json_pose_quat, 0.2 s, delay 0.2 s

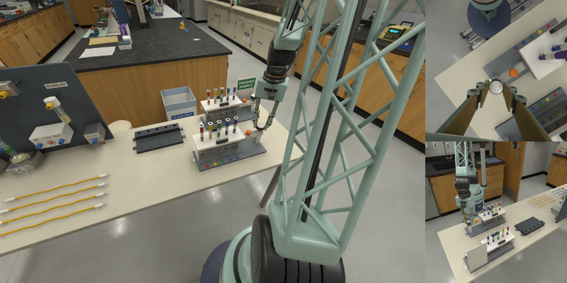R 493 -374 151, 0 0 -100, 79 61 0, 42. Base. Camera 50 170 682, 61 -35 -71, -50 -87 0
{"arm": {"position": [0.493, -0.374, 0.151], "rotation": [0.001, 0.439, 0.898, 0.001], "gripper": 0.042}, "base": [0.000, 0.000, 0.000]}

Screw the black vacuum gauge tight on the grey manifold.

{"arm": {"position": [0.492, -0.374, 0.150], "rotation": [0.001, 0.704, 0.710, 0.000], "gripper": 0.033}}
